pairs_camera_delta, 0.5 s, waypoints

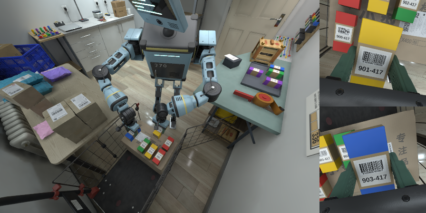R -198 192 827, -4 70 72, -83 -42 37, 51. L 1 173 833, -6 72 69, -82 -43 38, 51. Base. Camera 1490, -2 -64 -77

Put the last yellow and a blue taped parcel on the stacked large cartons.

R: position x=+1 y=+70 z=+85 rotation rx=-0.3 ry=+0.0 rz=+0.0 grip=-3 | L: position x=+5 y=+71 z=+85 rotation rx=-0.2 ry=-0.1 rz=+0.1 grip=-3 | base forward=+0 left=+0 turn_left=+0.0
